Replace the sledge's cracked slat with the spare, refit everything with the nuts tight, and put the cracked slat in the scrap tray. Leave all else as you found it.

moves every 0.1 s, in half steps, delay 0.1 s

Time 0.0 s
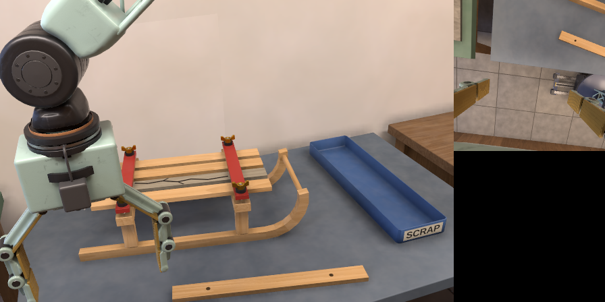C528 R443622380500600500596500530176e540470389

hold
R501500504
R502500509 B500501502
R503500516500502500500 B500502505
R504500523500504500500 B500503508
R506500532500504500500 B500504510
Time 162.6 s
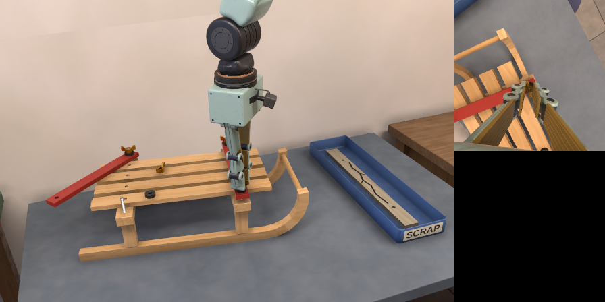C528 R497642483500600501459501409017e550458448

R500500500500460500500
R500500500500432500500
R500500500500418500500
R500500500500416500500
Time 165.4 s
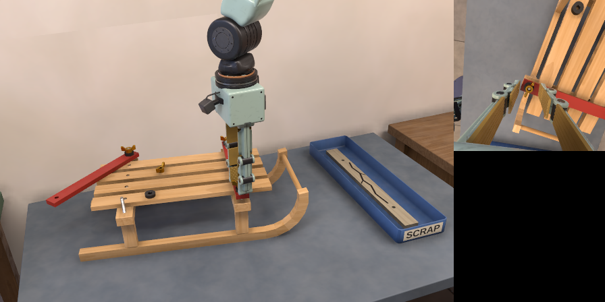C528 R497643483499600500459499591048e550458448

R500500500499416498500
R500500500499416498500
R500500500500416500500
R500500500500416500500
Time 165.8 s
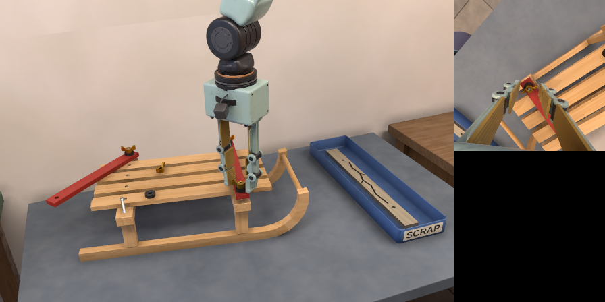C528 R497642483500600500414500551048e550458448

R500500500502416499500
R500500500502416499500
R500500500500416500500
R501500502500416500500
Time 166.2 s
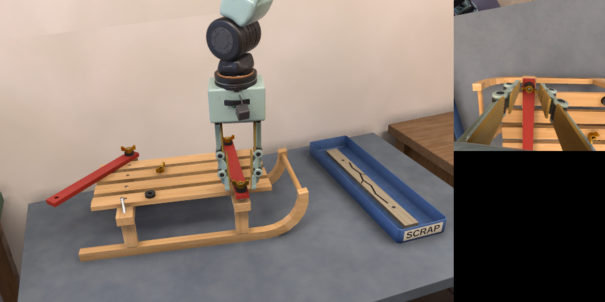C528 R497643483500600501400500492048e550458448

R500500500500416500500
R499500498500422500468
R500500500500446500500
R500500500500480500500
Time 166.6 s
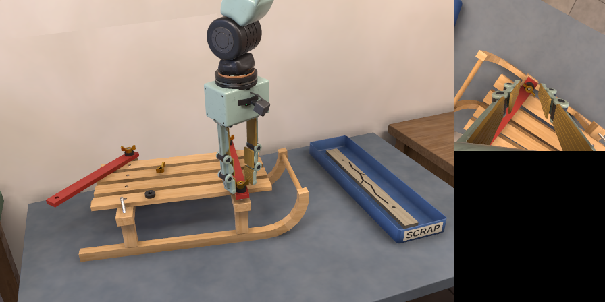C528 R497642483499600501423500437048e550458448

R500500500500528500500
R500500500500566500500
R500500500500584500497
R500500500500586500500
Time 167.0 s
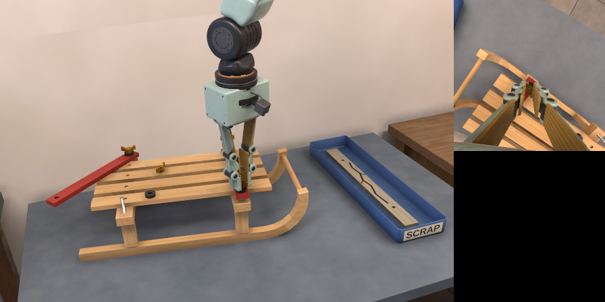C528 R497643483499600501415500447017e550458448

R500500500498586501500
R500500500498586501496
R500500500500586500508
R500500500500586500500
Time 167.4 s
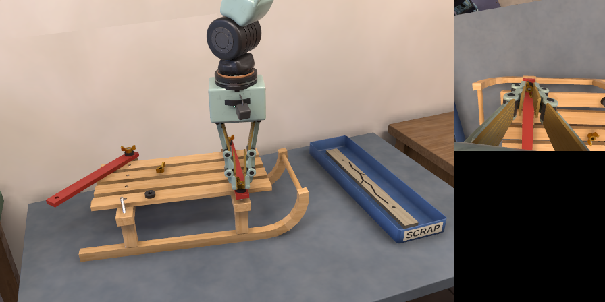C528 R497643483499600500400499507016e550458448

R500500500501584502500
R500500500499584503500
R500500500500586500500
R500500500500586500500
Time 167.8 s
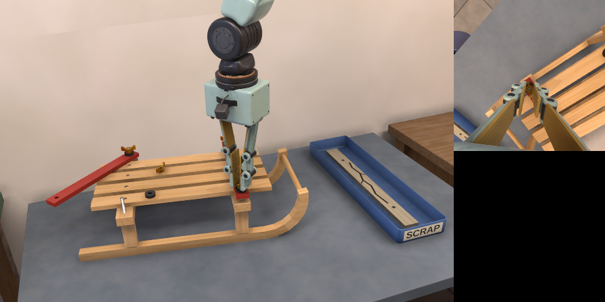C528 R497643483499600501423499563017e550458448

R500500500498586501500
R500500500499586503500
R500502500498586501500
R500502500500586500500
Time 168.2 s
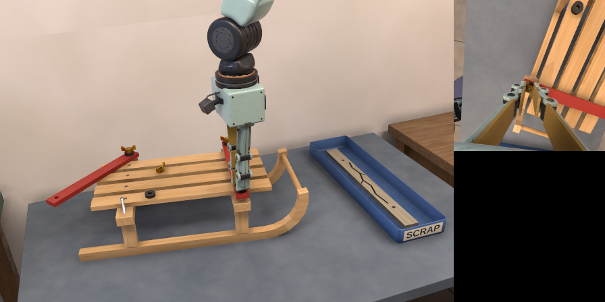C528 R497643483499600500475499597017e550458448

R500502500500584500500
R500502500498584501500
R500502500498586501500
R500502500500586500500
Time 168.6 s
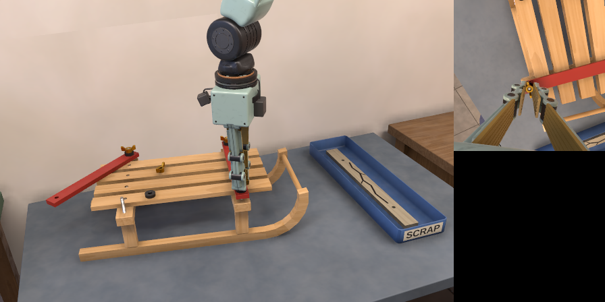C528 R497643483500600501536499593017e550458448

R500502500500586500500
R500502500500586500500
R500502500499584503500
R500502500501584502500
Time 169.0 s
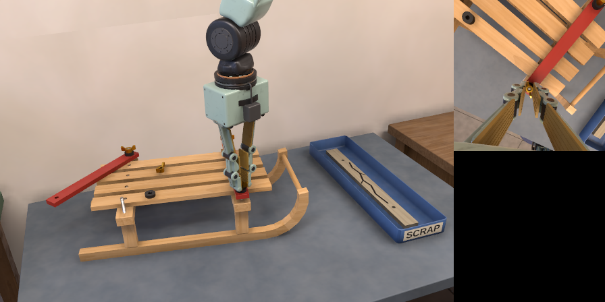C528 R497643483500600501584500555017e549458448

R500502500500586500500
R500500500498586501500
R500500500498586501500
R500502500499586503500
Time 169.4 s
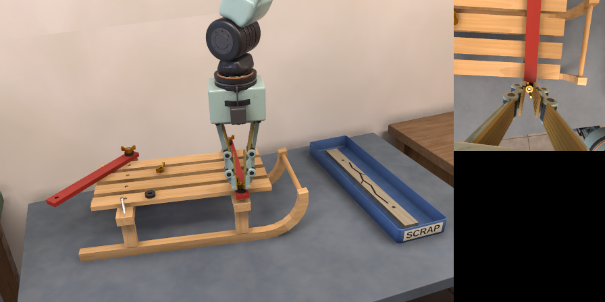C528 R497643483500600501600500496017e550458448

R500502500500586500500
R500502500500586500500
R500502500500584500500
R500502500499584503500
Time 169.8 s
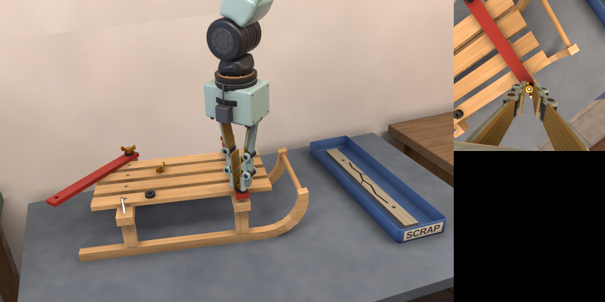C528 R497643483500600501578501438017e549458448

R500502500499586503500
R500502500500586500500
R500502500499584498500
R500502500500584500500
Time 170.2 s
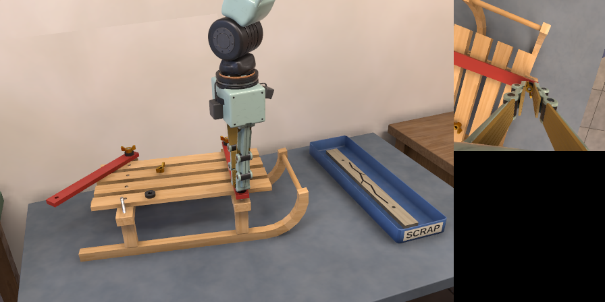C528 R497643483499600501527501404017e550458448

R500500500499586503500
R500500500501580502500
R500500500500550500500
R500500500500518500500
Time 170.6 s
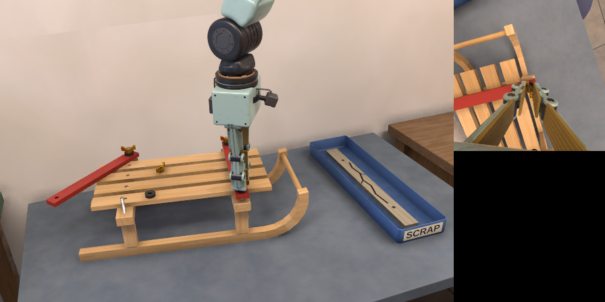C528 R497643483499600501467500406017e550458448

hold
hold
R500500500500496500531
R500500500500488500500
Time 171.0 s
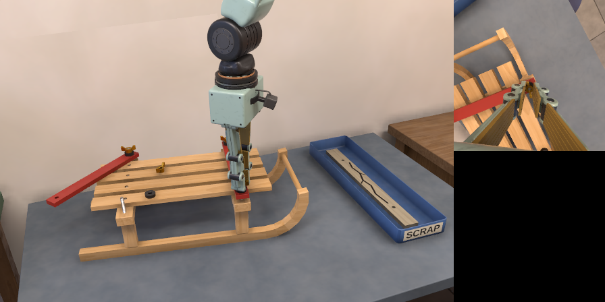C528 R497643483499600501459500409017e550458448

R500500500500460500500
R500500500499432498500
R500500500499418498500
R498502501502414499500
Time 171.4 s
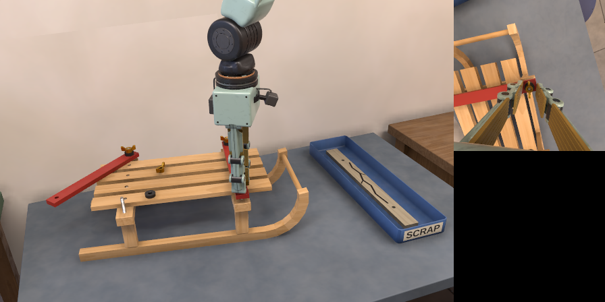C528 R498643483499600501485500401041e550458448

R500500500502414499500
R500500500500416500500
R500500500500416500500
R500500500500416500500
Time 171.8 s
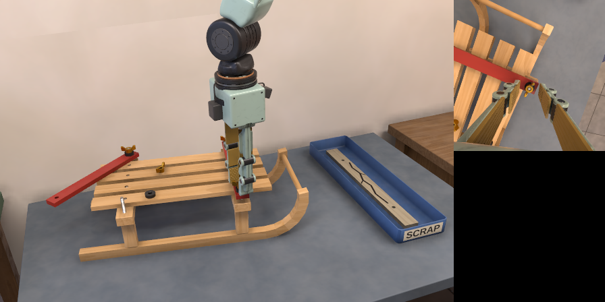C528 R497643483500600501546501411048e549458448

R500500500500416500500
R501500502500416500500
R500500500502416499500
R499500498502416499500
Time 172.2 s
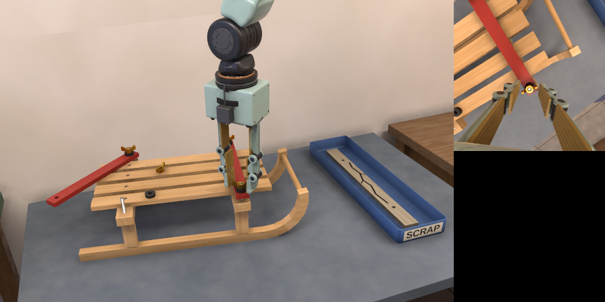C528 R497643483499600500589501454048e550458448

R500500500501416497500
R501500502499416498500
R500500500500416500500
R500500500500416500500
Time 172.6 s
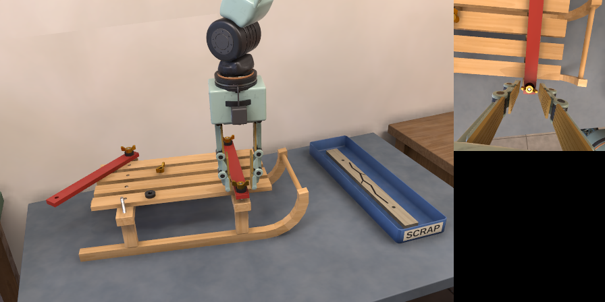C528 R497643483500600501599500514048e549458448

R500500500500416500500
R500500500500416500500
R500500500502416499500
R500500500502416499500
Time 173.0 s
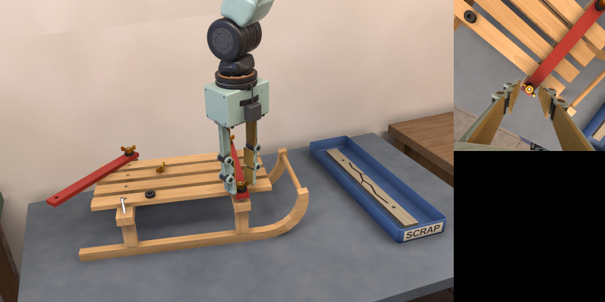C528 R497643483499600500573500569048e550458448

R500500500502416499500
R500500500499416498500
R500500500499416498500
R500500500500416500500
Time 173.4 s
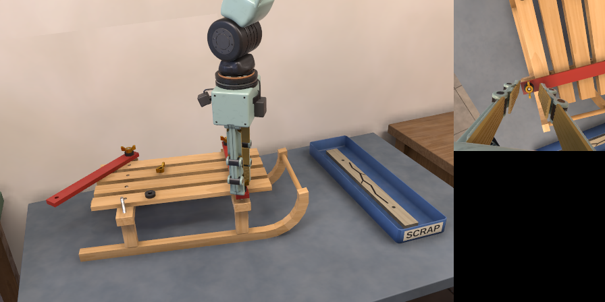C528 R497643483499600501520499598048e550458448

R500500500500416500500
R500500500502416499500
R500502500502416499500
R500500500500416500500
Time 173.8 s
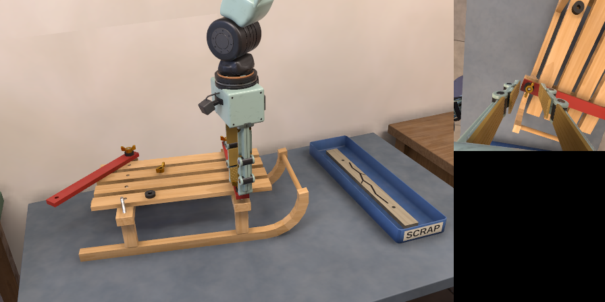C528 R497643483500600501460499591048e549458448

R500500500500416500500
R500500500500416500500
R500498500500416500500
R500500500502416499500
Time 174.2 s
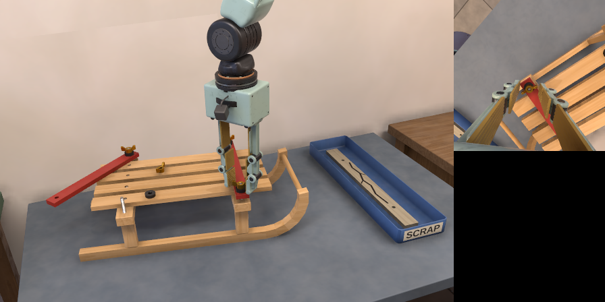C528 R497643483499600501414499551048e550458448

R500500500502416499500
R500500500500416500500
R501500502499416498500
R500500500500416500500
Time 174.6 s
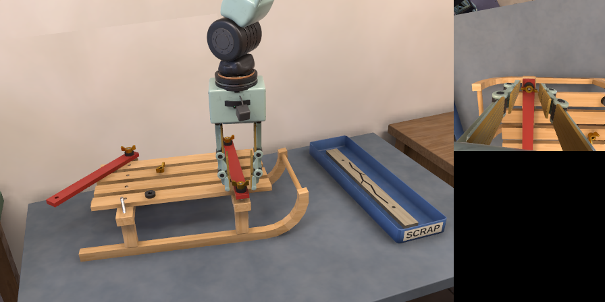C528 R497643483499600501400499492048e550458448

R499500498502416499500
R500500500502420499468
R500500500500446500500
R500500500500480500500
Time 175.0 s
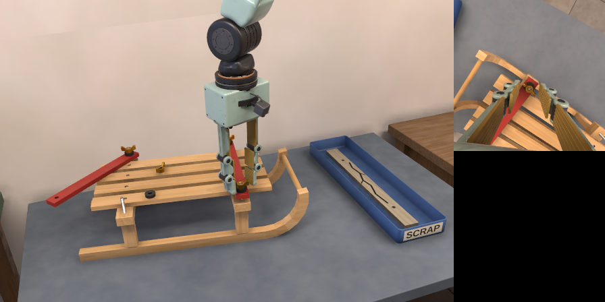C528 R497643483499600501423500437048e549458448

R500500500500528500500
R500502500500564500500
R500500500498584501500
R500500500498586501497
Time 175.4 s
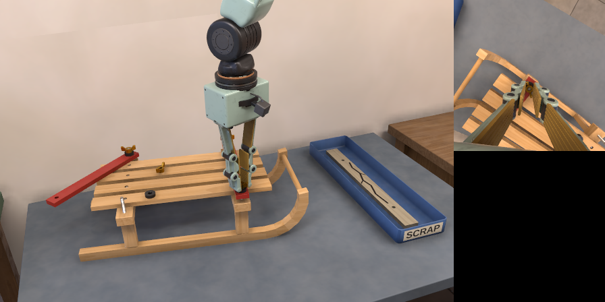C528 R497643483499600501416500446017e549458448

R500500500500586500500
R500500500500586500500
R500500500500586500496
R500500500498586501508
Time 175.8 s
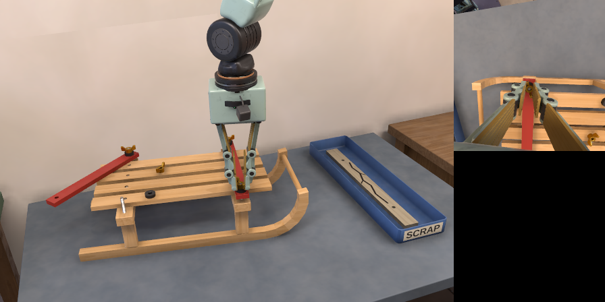C528 R497643483500600501400500506016e549458448

R500500500500586500500
R500500500500586500500
R500500500501586502500
R500500500499586503500
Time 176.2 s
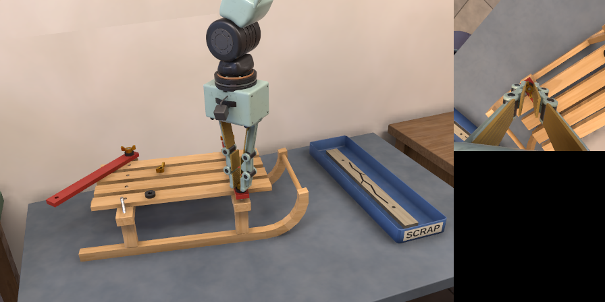C528 R497643483500600501423499564017e549458448

R500500500499586503500
R500500500500584500500
R500500500499584498500
R500500500498586501500
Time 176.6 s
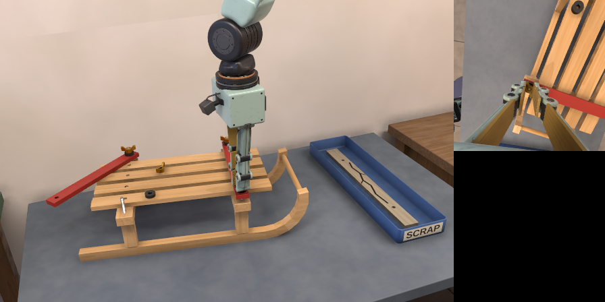C528 R497643483499600501474499597017e549458448

R500500500499586503500
R500500500501586502500
R500500500500584500500
R498500501498584501500
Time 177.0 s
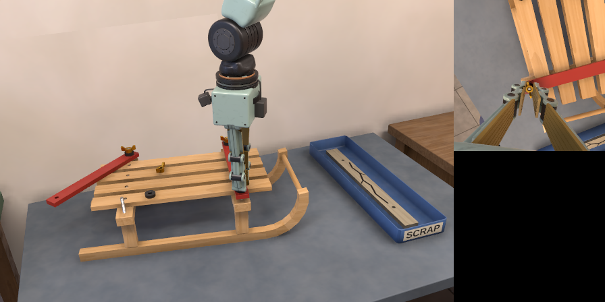C528 R497643483499600501536499593017e550458448

R500500500498586501500
R500502500498586501500
R500502500500586500500
R500502500501586502500
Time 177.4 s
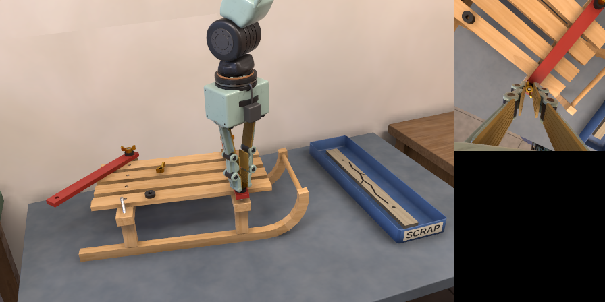C528 R497643483500600500584500555017e549458448

R500502500501586502500
R500502500498584501500
R498502501498586501500
R500502500500586500500
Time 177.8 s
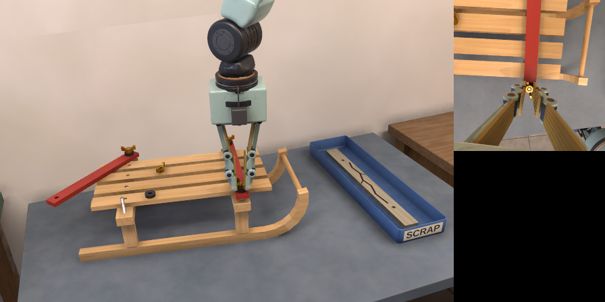C528 R497643483499600501600501496017e549458448

R500502500501586502500
R500500500499584503500
R500500500498586501500
R500500500500586500500
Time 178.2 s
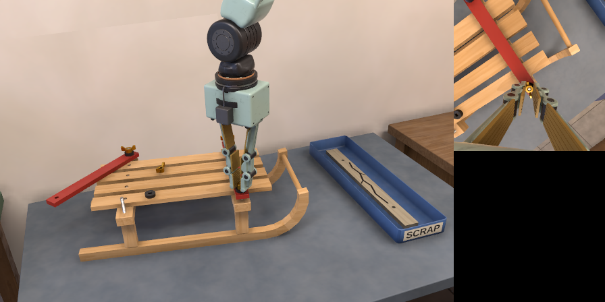C528 R497643483499600501579501438017e549458448

R500500500500586500500
R500502500499584503500
R500502500499586503500
R500500500500586500500
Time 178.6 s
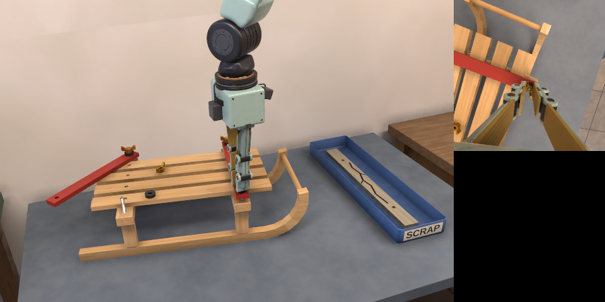C528 R497643483499600501528501404017e549458448

R500500500500586500500
R500502500498580501500
R500500500498552501500
hold
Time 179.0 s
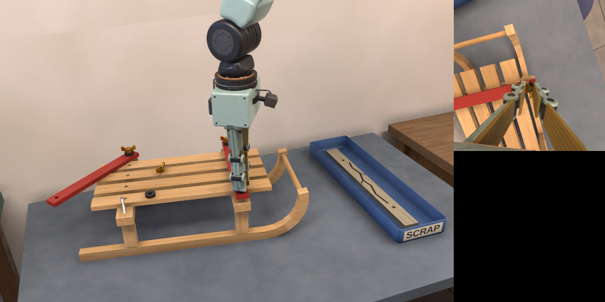C528 R497643483499600501467501405017e549458448

hold
hold
R500500500500496500531
R500500500500488500500
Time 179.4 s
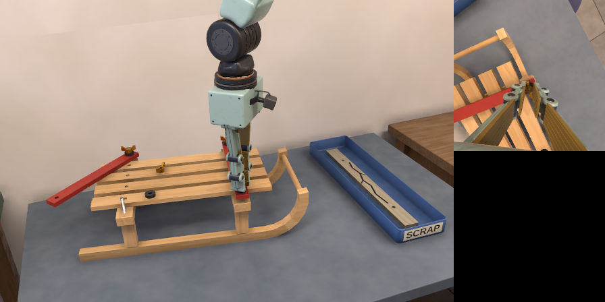C528 R497643483500600501460500409017e549458448

R500500500500460500500
R500500500500432500500
R500500500500418500500
R500500500500416500500
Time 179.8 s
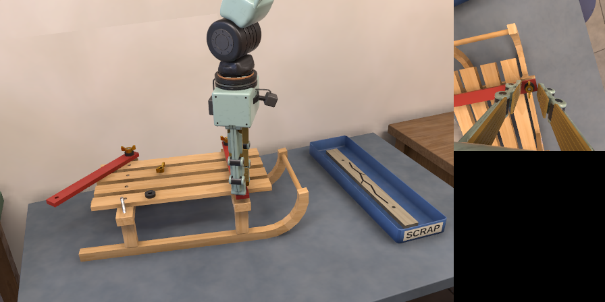C528 R497643483500600500486500401048e549458448

R500500500502416499500
R500500500502414499500
R500500500500414500500
R500500500500416500500
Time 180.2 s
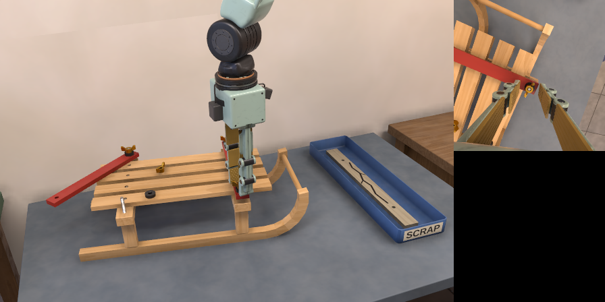C528 R497643483499600501546501411048e549458448

R500500500500416500500
R500500500502416499500
R501500502501416497500
R500500500499416498500
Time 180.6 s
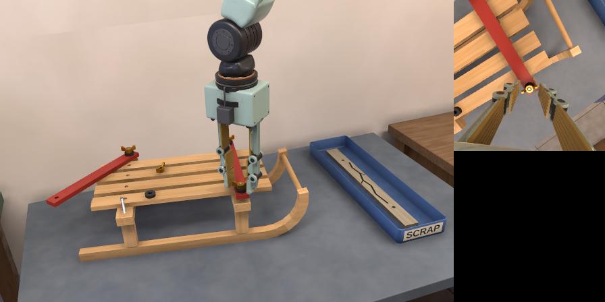C528 R497643483499600501589501454048e549458448

R500500500500416500500
R500500500500416500500
R500498500500416500500
R498500501500416500500
